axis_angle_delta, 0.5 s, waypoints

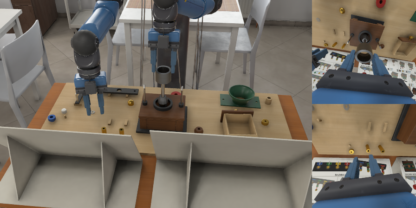R 627 -216 131, 18 6 -98, -23 97 1, 31. L 524 -4 236, 21 0 -98, 1 100 0, 51. Base. Camera 1393 53 787, -78 -7 -63, -9 100 0

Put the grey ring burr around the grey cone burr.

right position: 0.1 -2.9 -1.8; rotation: -0.25 -0.76 0.60 2.1
left position: -0.1 0.0 -7.4; rotation: -0.59 -0.80 -0.12 0.2; gripper: 4.1
base: 0.0 0.0 0.0
